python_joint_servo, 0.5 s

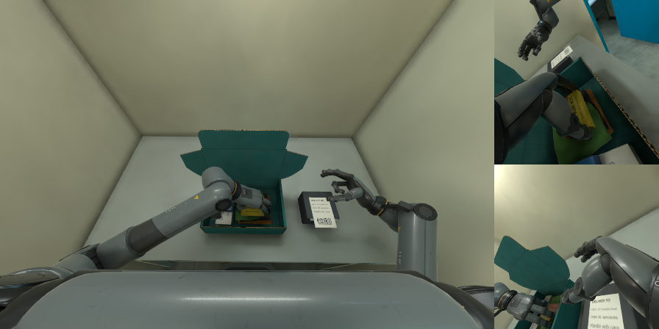R joints -25 13 27 118 101 -73 8, 396 -280 173, 10 98 -17, 99 -10 -1, 80, tips 17 -2 124, 28 95 125, 6 95 125, -13 40 66. L joints 11 35 -51 125 49 -66 -29, 346 -19 67, 0 -5 -100, 1 100 -5, 84, tips 16 2 124, 28 -98 125, 6 -99 125, -13 -42 57. Torso joints 753. Base. Head 0 54. Camera 123 0 678, 58 0 -81, 0 -100 0
right.servo_j([-0.439, 0.221, 0.477, 2.053, 1.771, -1.276, 0.139])
right.gripper.move(0.080)
right.move_thumb(0.017, -0.002, 0.124)
right.move_index(0.028, 0.095, 0.125)
right.move_middle(0.006, 0.095, 0.125)
right.move_ring(-0.013, 0.040, 0.066)
left.servo_j([0.186, 0.614, -0.890, 2.188, 0.855, -1.148, -0.509])
left.gripper.move(0.084)
left.move_thumb(0.016, 0.002, 0.124)
left.move_index(0.028, -0.098, 0.125)
left.move_middle(0.006, -0.099, 0.125)
left.move_ring(-0.013, -0.042, 0.057)
torso.move(0.753)
base.move(0.000, 0.000, 0.000)
head.move(0.001, 0.949)

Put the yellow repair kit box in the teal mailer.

right.move_thumb(0.017, -0.001, 0.124)
left.servo_j([0.182, 0.609, -0.901, 2.152, 0.851, -1.120, -0.532])
left.gripper.move(0.069)
left.move_thumb(0.018, -0.018, 0.125)
left.move_index(0.027, -0.088, 0.126)
left.move_middle(0.006, -0.089, 0.125)
